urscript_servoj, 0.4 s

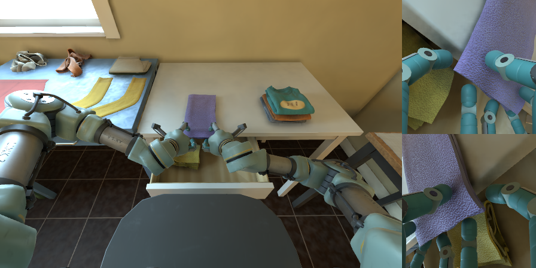R joints 49 29 -73 127 39 -102 -83, 521 -45 801, 78 23 -58, -55 -17 -82, 39, tips 0 -28 147, 24 14 147, -24 14 147. L joints 86 29 -119 128 36 -91 -46, 521 58 802, 78 -24 -57, 55 -16 82, 39, tips 0 27 146, 24 -14 147, -24 -14 147. Torso joints 263. Base. Head 0 49. Camera 104 0 1296, 66 0 -75, 0 -100 0
servoj([0.8535, 0.5126, -1.2718, 2.2236, 0.6749, -1.7822, -1.4408]) # right
rq_move(185) # right
set_thumb([0.000, -0.028, 0.147]) # right
set_index([0.024, 0.014, 0.147]) # right
set_middle([-0.024, 0.014, 0.147]) # right
servoj([1.5019, 0.5003, -2.0745, 2.2426, 0.6322, -1.5930, -0.8032]) # left
rq_move(186) # left
set_thumb([0.000, 0.027, 0.146]) # left
set_index([0.024, -0.014, 0.147]) # left
set_middle([-0.024, -0.014, 0.147]) # left
set_torso([0.263])
set_base([0.000, 0.000, 0.0000])
set_head([0.0014, 0.8502])

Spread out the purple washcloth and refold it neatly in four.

servoj([0.8573, 0.5098, -1.2724, 2.2119, 0.6719, -1.7710, -1.4467]) # right
rq_move(184) # right
set_thumb([0.000, -0.027, 0.147]) # right
servoj([1.5059, 0.4980, -2.0731, 2.2325, 0.6325, -1.5802, -0.8102]) # left
set_middle([-0.024, -0.013, 0.146]) # left
set_base([0.000, 0.000, 0.0001])
set_head([-0.0014, 0.8498])
